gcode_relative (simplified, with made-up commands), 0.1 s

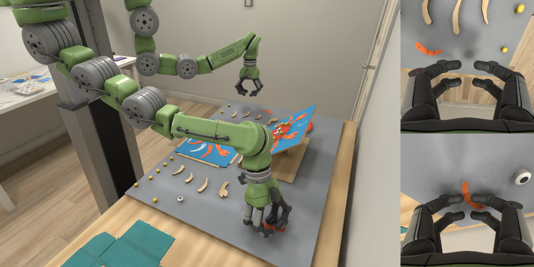R 756 -178 17, 30 -15 -94, 44 90 0, 11, tips 18 -13 131, 18 14 131, -18 13 131, -18 -12 131. L 427 484 78, 0 0 -100, -100 -10 0, 19, tips 18 18 131, 18 -18 131, -18 -18 130, -18 17 130. Base. Camera 845 -610 580, -47 71 -53, 85 52 -6

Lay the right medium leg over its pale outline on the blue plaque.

T1 G91 G1 X0.0 Y0.0 Z0.0 A0.0 B0.0 C0.0 S3.9
T2 G91 G1 X0.0 Y0.0 Z0.0 A0.0 B0.0 C0.0 S19.3
